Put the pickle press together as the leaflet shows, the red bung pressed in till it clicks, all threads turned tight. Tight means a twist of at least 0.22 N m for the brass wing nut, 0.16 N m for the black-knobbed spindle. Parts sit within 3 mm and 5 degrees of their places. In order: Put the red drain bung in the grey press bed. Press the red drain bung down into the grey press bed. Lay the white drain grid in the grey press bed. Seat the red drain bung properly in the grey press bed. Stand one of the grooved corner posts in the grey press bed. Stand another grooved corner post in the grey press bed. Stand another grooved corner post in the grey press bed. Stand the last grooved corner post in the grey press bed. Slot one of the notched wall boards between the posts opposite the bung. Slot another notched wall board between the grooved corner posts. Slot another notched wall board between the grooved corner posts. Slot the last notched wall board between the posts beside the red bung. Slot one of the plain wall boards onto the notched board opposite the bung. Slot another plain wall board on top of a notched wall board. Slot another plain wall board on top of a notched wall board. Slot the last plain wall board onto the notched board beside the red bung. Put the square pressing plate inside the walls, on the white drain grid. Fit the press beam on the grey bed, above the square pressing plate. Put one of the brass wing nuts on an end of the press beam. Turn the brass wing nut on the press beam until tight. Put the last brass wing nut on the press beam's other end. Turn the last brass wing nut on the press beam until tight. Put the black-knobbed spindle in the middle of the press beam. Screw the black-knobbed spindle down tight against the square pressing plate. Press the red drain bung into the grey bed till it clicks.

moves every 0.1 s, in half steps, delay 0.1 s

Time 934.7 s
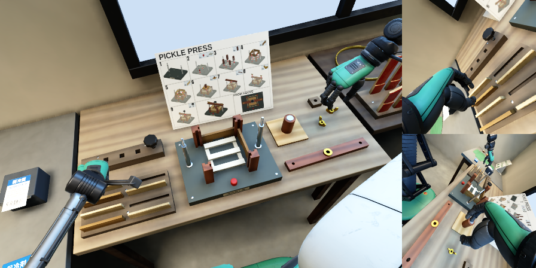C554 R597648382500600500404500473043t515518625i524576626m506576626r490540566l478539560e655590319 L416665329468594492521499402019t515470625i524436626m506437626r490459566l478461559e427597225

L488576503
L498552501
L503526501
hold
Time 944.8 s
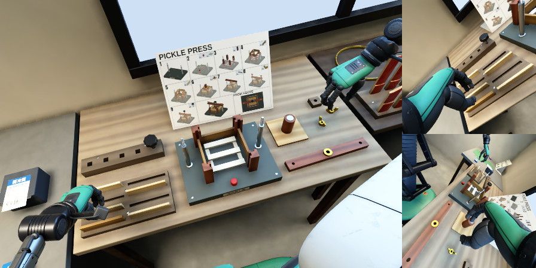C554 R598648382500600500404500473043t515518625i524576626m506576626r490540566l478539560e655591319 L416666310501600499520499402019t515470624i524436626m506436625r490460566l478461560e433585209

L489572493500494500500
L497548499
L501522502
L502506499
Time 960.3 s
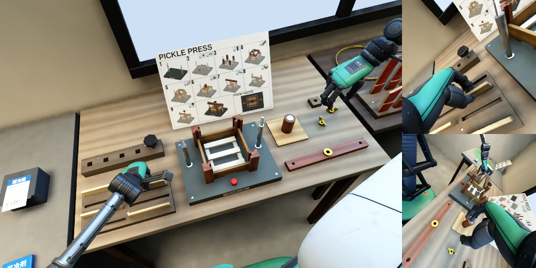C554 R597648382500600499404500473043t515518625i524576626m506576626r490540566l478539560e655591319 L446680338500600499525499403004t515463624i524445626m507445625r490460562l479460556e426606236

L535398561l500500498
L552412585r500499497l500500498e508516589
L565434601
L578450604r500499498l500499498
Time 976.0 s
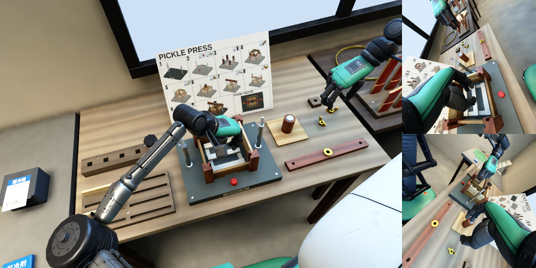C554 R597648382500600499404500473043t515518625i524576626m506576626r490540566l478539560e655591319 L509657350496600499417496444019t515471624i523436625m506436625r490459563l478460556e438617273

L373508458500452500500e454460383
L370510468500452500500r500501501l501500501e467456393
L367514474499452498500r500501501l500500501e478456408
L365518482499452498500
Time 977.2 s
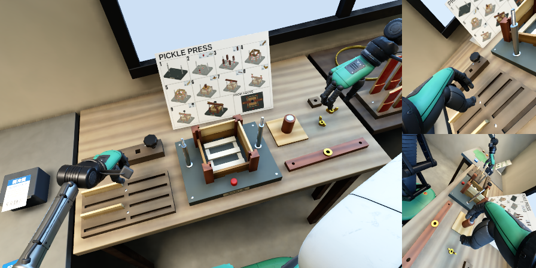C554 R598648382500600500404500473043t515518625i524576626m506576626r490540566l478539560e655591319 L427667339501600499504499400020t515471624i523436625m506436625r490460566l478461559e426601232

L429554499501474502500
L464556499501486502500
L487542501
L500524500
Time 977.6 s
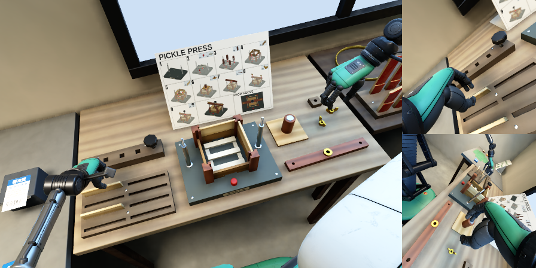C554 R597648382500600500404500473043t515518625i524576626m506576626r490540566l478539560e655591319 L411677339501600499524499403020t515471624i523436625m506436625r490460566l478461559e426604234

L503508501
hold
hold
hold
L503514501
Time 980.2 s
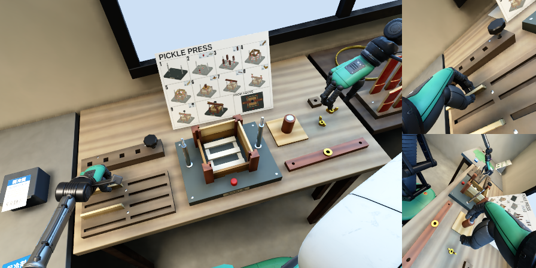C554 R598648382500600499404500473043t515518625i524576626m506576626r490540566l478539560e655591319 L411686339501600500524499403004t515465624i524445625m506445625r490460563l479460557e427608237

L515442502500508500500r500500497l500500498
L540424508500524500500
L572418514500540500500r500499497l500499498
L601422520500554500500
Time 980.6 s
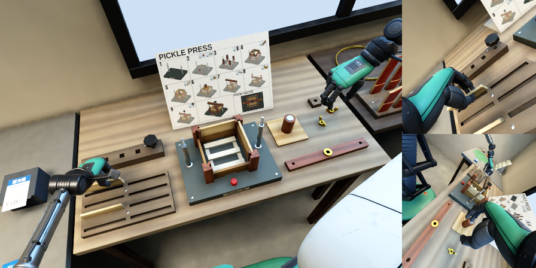C554 R597648382500600500404500473043t515518625i524576626m506576626r490540566l478539560e655591319 L416674340500600500514500401004t515465624i524446625m506446625r490460560l479460554e426605234

L618424524499564498500r500499497l500499498
L623424525499568498500e499502533
L623424525499570498500
L623424525499570498500m500506497r500499499l500499499
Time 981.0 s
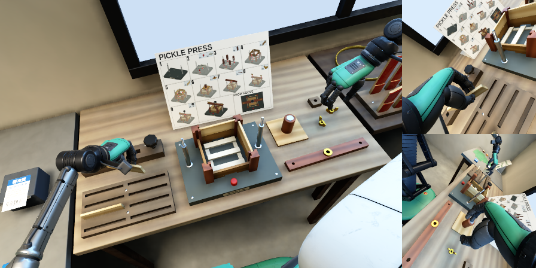C554 R598648382500600499404500473043t515518625i524576626m506576626r490540566l478539560e655591319 L440658344500600500469499405004t515465624i524446625m506446625r490459557l478459552e426604237

L625426524499570498500
L626424526499568498500
L625424524499568498500
L623426525499568498500e530502606
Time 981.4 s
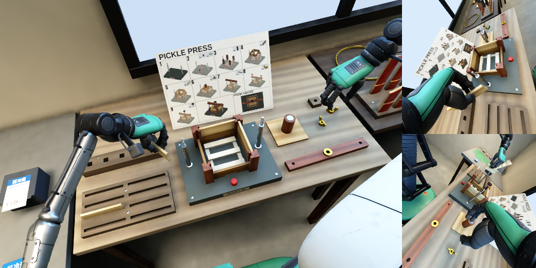C554 R597648382500600500404500473043t515518625i524576626m506576626r490540566l478539560e655590319 L465643349500600499428499431004t515465624i524446625m506446625r490458556l478458551e428607251

L618454524499566498500
L609500520499560498500
L582550515499544498500
L545582508500524500500
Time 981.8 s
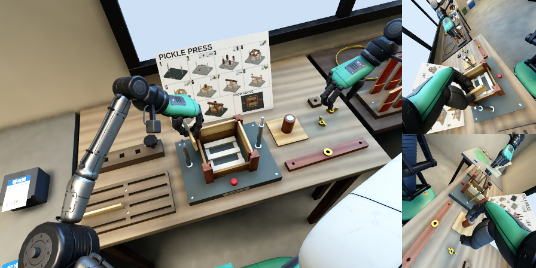C554 R598648382500600500404500473043t515518625i524576626m506576626r490540566l478539560e655591319 L489637353500600499405500470004t515465624i524446625m506446625r490458556l478458551e435609272

L515584502502510499500
L503568498502502499500
L499540498
Lt500491497i499503499r500499499
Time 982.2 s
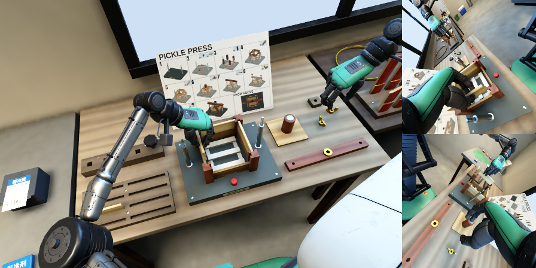C554 R597648382500600500404500473043t515518625i524576626m506576626r490540566l478539560e655591319 L493653354500600499403500477004t515465624i524446625m506446625r490458556l478458551e438615275

L500502500
hold
hold
hold
L504502500502502508500
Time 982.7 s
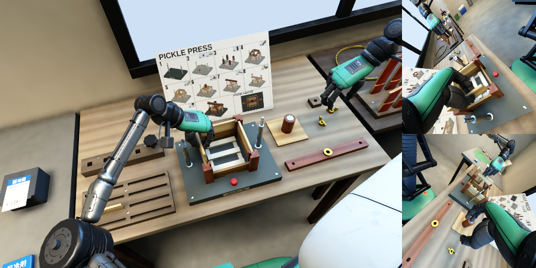C554 R598648382500600499404500473043t515518625i524576626m506576626r490540566l478539560e655591319 L493654354500600500403500476004t515464624i523445625m506446625r490457556l478458551e438616274

L509506499506506513500
L509510499505506511500
L504514500e500496500
L500518500
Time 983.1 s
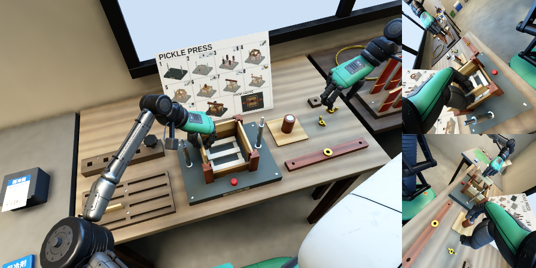C554 R598648382500600499404500473043t515518625i524576626m506576626r490540566l478539560e655591319 L494655354494600502402494479004t515464624i523445625m506446625r490457556l478458551e438616275

L497518499
hold
hold
hold
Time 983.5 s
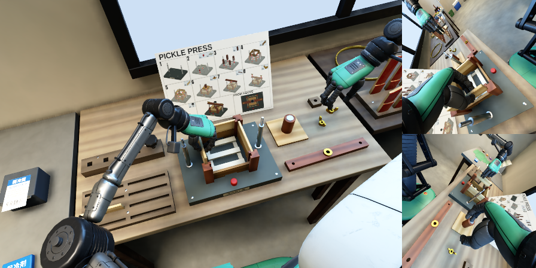C554 R597648382500600499404500473043t515518625i524576626m506576626r490540566l478539560e655590319 L493658354493600502402494479004t515464624i523445625m506446625r490457556l478458551e439616275

hold
hold
L500518500
L500536500
L502544499
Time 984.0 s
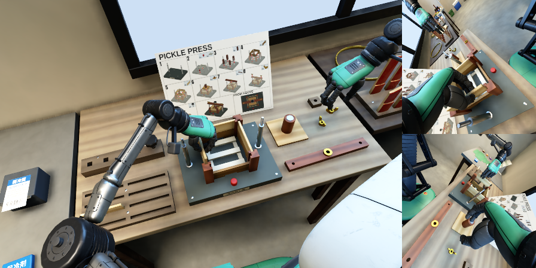C554 R598648382500600500404500473043t515518625i524576626m506576626r490540566l478539560e655590319 L494661354494600502402494479004t515464624i523445625m506446625r490457556l478458551e439616275

L499538498
L499530498
L499520498
L500510500
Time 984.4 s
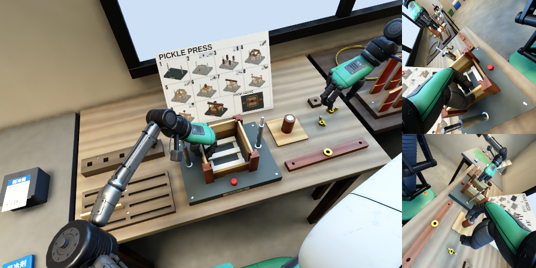C554 R598648382500600499404500473043t515518625i524576626m506576626r490540566l478539560e655590319 L493668354494600502402494479004t515464624i523445625m506446625r490457556l478458551e439619274

Lm500507497
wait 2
L500500500t500496499i500502499m499503498
L500498500t500499500i500499500m499500500
Lt500501500m500499500
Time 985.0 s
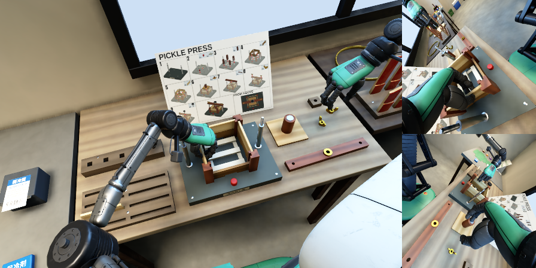C554 R598648382500600500404500473043t515518625i524576626m506576626r490540566l478539560e655590319 L494669354494600502402494479005t515465624i524445625m507446625r490457556l478458551e439620274

L500494500t500501500i500498500m500498500
L500480500t500502500i500498500m500498500
L498466497500498500500t500503500i500497500m500497500
L486454481500490500500t500505500i500494500m500492500r500501504l501502502
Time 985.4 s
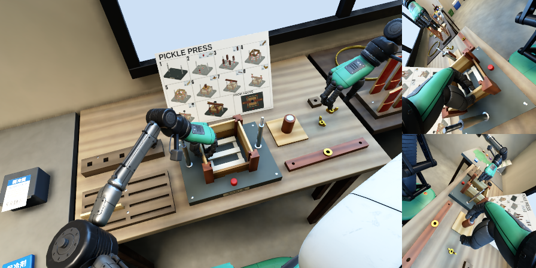C554 R598648382500600499404500473043t515518625i524576626m506576626r490540566l478539560e655590319 L493666354494600502402494479009t515467624i524442625m506443625r490457556l478458551e439619274

L467452462500478500500t500503500i500494500l500501502
L443472434501462497500t500501500r500502506l500501504
L421496414501450497500m500499500r500501504l500501503
L407512410498442497500r500500504l501502504
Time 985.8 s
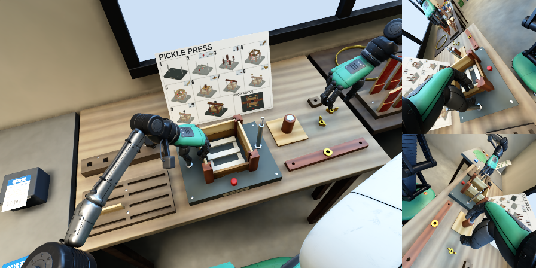C554 R598649383500600499404499473043t515518625i524576626m506576626r490540566l478539560e655590319 L485659344494600501408495460019t515470624i524436625m506436625r490459561l478459554e433615264

L397516418498438497500r500500503l501501504
L390518429500436496500l501501503
L383518440501434497500r500500502l500500502
L377520453499434498500r500500501l500500501
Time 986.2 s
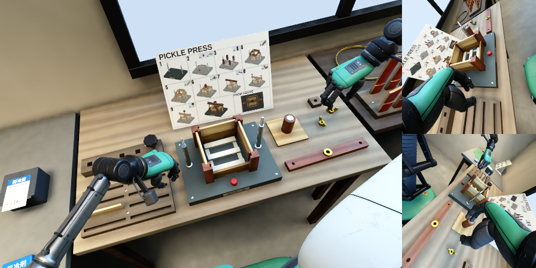C554 R597648382500600499404500473043t515518625i524576626m506576626r490540566l478539560e655590319 L464663328497600499435497424019t515470624i524436625m506436625r490459565l479461559e426603235

L372522464499432498500
L371522474501432497500e511468453
L368522480502432499500
L373520484503434501500
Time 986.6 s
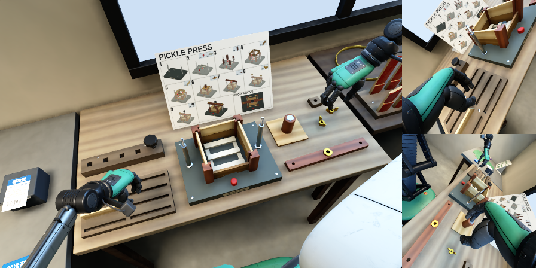C554 R598648382500600499404500473043t515518625i524576626m506576626r490540566l478539560e655590319 L438667321500600498478498402019t515470624i524436625m506436625r490459566l479461559e428592220

L381522486503438501500
L402530490503450501500
L429542492500464500500
L462544495500480500500
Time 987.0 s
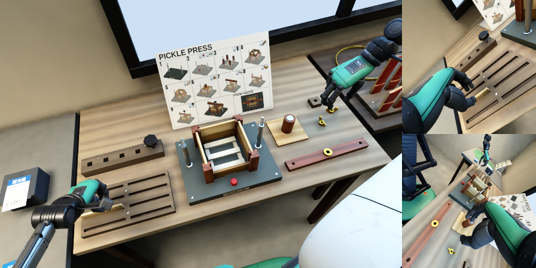C554 R598648382500600500404500473043t515518625i524576626m506576626r490540566l478539560e655590319 L415673319501600499518499402019t515470624i524436625m506436625r490459566l479461559e429590218

L485538498
L497522502
hold
hold
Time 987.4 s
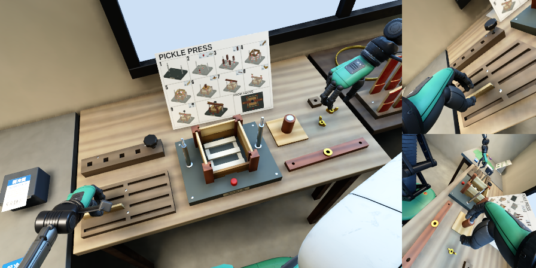C554 R597648382500600500404500473043t515518625i524576626m506576626r490540566l478539560e655590319 L412680319502600499524499403019t515470624i524436625m506436625r490459566l479461559e428593220

L502500499
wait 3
L500514500
L500528500
L502534499
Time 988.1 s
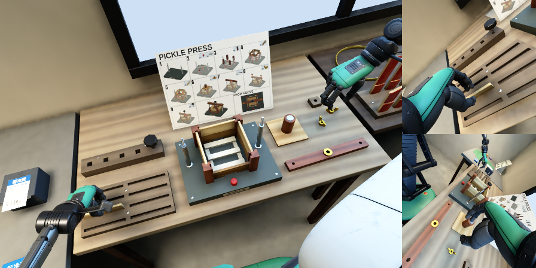C554 R598648382500600500404500473043t515518625i524576626m506576626r490540566l478539560e655590319 L412681319501600499524499403019t515470624i524436625m506436625r490459566l479461559e428593221

L500526500
L500514500
hold
hold
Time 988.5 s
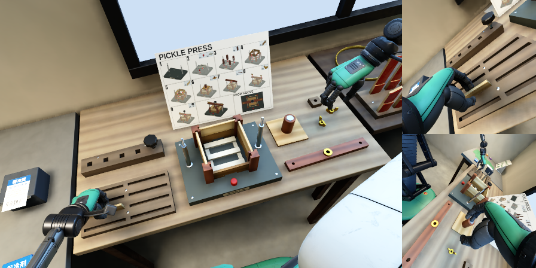C554 R597648382500600499404500473043t515518625i524576626m506576626r490540566l478539560e655590319 L412686319501600499524499403019t515470624i524436625m506436625r490459566l479461559e428595222

hold
Lt500496500i500505500m500505500
hold
Lt500496500i500505500m500506500
Lt500496500i500505500m500506500
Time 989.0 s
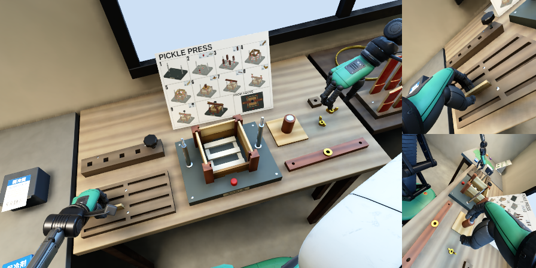C554 R598648382500600500404500473043t515518625i524576626m506576626r490540566l478539560e655590319 L412686319501600499524499403012t515467624i524440625m506440626r490459566l479461559e428595222

Lt500496500i500505500m500506500
Lt500496500i500505500m500503500
Lt500499500i500501500m500502499
Lt501495498i499502499m499504498l500500499
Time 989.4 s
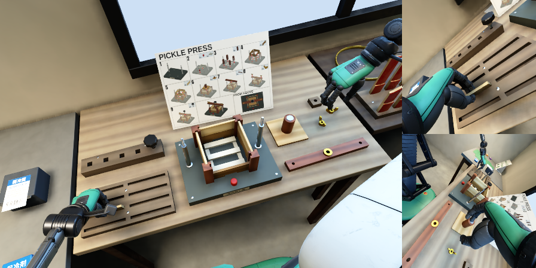C554 R598648382500600500404500473043t515518625i524576626m506576626r490540566l478539560e655590319 L412686319501600499524499403006t515465625i524444626m507445626r490459566l479461559e428595222

Lt501490497i499504498m499506497r500500497l501500497
Lt501489496i499505498
L499490498i499505498m500506497r500500497l501499497
L501470497t501490497r500500497l500500498
L510444501l500500498
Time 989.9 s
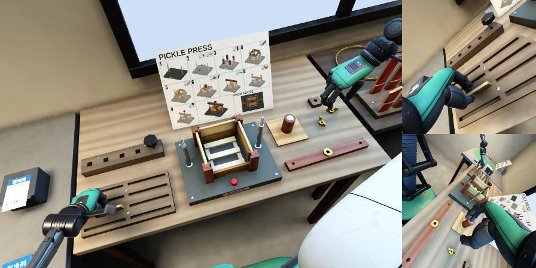C554 R597648382500600499404500473043t515518625i524576626m506576626r490540566l478539560e655590319 L412685319501600499524499403004t515464624i524445625m506445626r491459562l479460556e428595222

L526420508r499500497l500500498
L552410515
L580416523r500499497l500499498
L605432529
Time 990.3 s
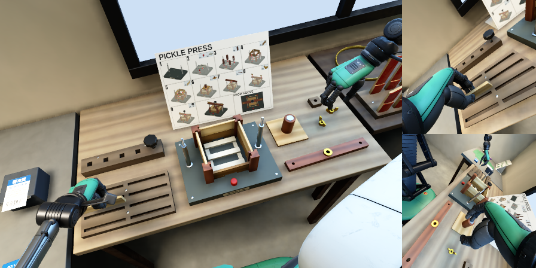C554 R597648382500600500404500473043t515518625i524576626m506576626r490540566l478539560e655590319 L419669320501600499524499403004t515464624i524445625m507445626r490459559l479460554e429590218

L620448534
L625460536r500499498l500499499
L626466537
L628472536
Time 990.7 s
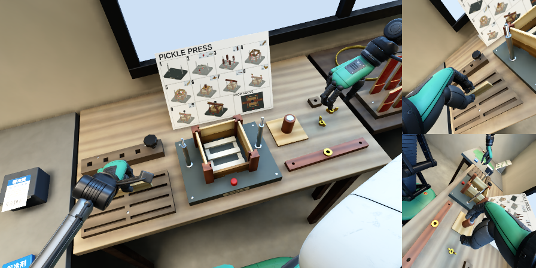C554 R598648382500600499404500473043t515518625i524576626m506576626r490540566l478539560e655590319 L443659327501600499524499403004t515464624i524445625m507445626r490458557l478459552e428592221

L630474535
L631476537e497562598
L631478537
L629480538
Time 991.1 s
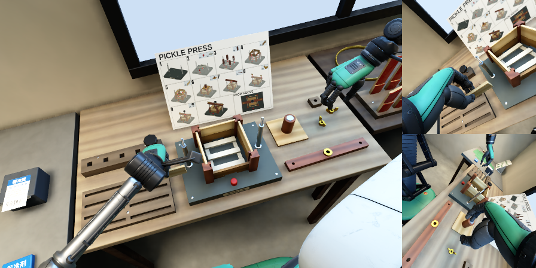C554 R597648382500600500404500473043t515518625i524576626m506576626r490540566l478539560e655590319 L470653334501600499524499403004t515464624i524445625m507445626r490458556l478459551e426604237

L630482535
L630482535e551548636
L631482537e564534634
L621490533
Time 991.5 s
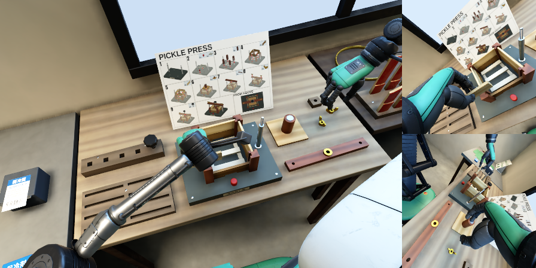C554 R597649382500600500404500473043t515518625i524576626m506576626r490540566l478539560e655590319 L497649342500600499524499403004t515464624i524445625m507445626r490458556l478459551e433616263

L607502528
L574520518
L537530507
L511528503
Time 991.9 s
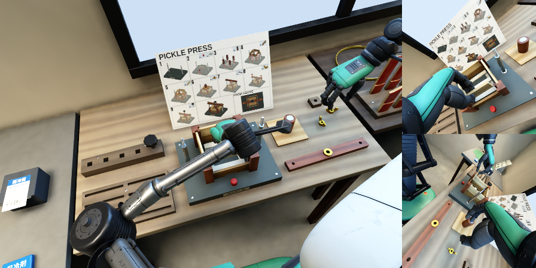C554 R598649382500600499404500473043t515518625i524576626m506576626r490540566l478539560e655590319 L516651347500600499524499403004t515464624i524445625m507445626r490458556l478459551e446621283

hold
hold
hold
hold
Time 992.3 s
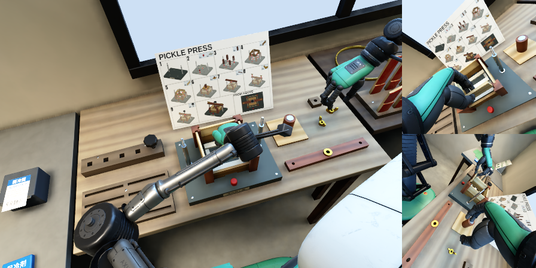C554 R597648382500600500404500473043t515518625i524576626m506576626r490540566l478539560e655590319 L516654347500600499524499403004t515464624i524445625m507445626r490458556l478459551e447623283

hold
L499500498
hold
hold
L499502503493500500500
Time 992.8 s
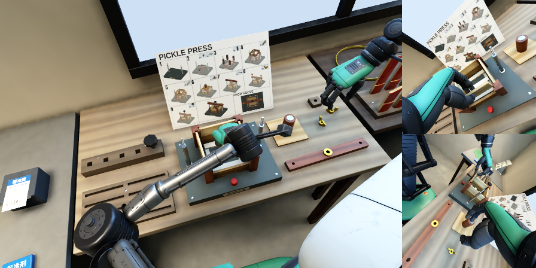C554 R598648382500600499404500473043t515518625i524576626m506576626r490540566l478539560e655590319 L516654347501600499524499403004t515464624i524445625m507445626r490458556l478459551e447623283

L500504507487502501500
L499510506
L499516503496500500500
L499520498
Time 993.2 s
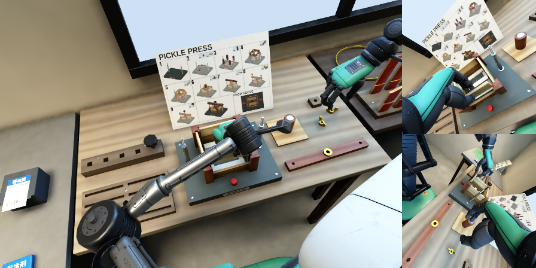C554 R598648382500600499404500473043t515518625i524576626m506576626r490540566l478539560e655590319 L516655348500600493523493403004t515464624i524445625m507445626r490458556l478459551e448623285

L499516498
L499510498
L500504500
hold
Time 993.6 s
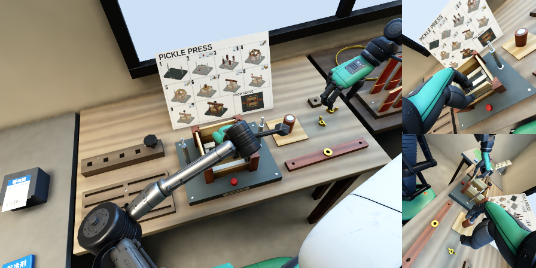C554 R598648382500600500404500473043t515518625i524576626m506576626r490540566l478539560e655590319 L516658348500600493523493403004t515464624i524445625m507445626r490458556l478459551e448624284

hold
L500518500
L500534500e498506492
L499544498e498508492
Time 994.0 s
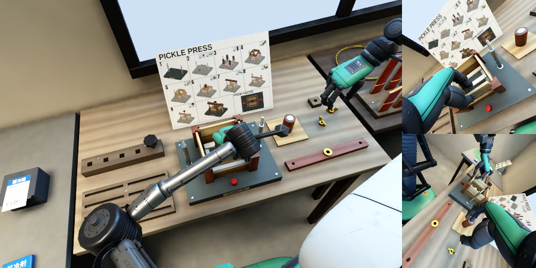C554 R598648382500600500404500473043t515518625i524576626m506576626r490540566l478539560e655590319 L516661348500600493523493403004t515464624i524445625m507445626r490458556l478459551e448625284

L500538500
L499532498
L500518500
L500510500
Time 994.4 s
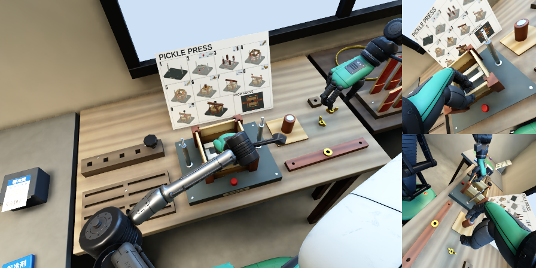C554 R598648382500600499404500473043t515518625i524576626m506576626r490540566l478539560e655590319 L516668348500600493523493403004t515464624i524445625m507445626r490458556l478459551e448627282

hold
hold
hold
R485502507500508500500t500495500i500504500m500505500 L502500499t500495499i500502500m500503499
R468506513500520500500t500494500i500505500 Lt501500500i500500501m500500501
